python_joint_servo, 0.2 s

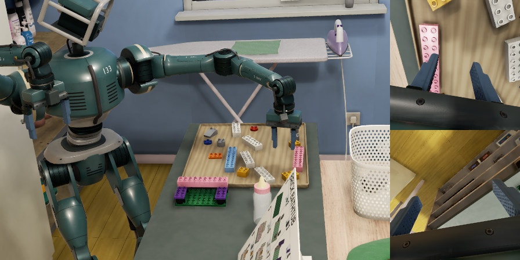R joints -31 139 51 93 130 -94 18, 433 -250 326, 1 0 -100, -35 94 -1, 110. L joints 95 54 -101 54 -83 86 -53, 543 491 85, -1 -1 -100, -79 -61 1, 50. Torso joints 368. Base. Camera 1961 -648 945, -80 45 -40, 52 85 -7
right.servo_j([-0.549, 2.421, 0.882, 1.629, 2.268, -1.632, 0.311])
right.gripper.move(0.110)
left.servo_j([1.657, 0.950, -1.770, 0.949, -1.445, 1.502, -0.924])
left.gripper.move(0.050)
torso.move(0.368)
base.move(0.000, 0.000, 0.000)

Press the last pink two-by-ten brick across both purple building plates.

left.servo_j([1.625, 0.924, -1.764, 0.793, -1.439, 1.488, -0.905])
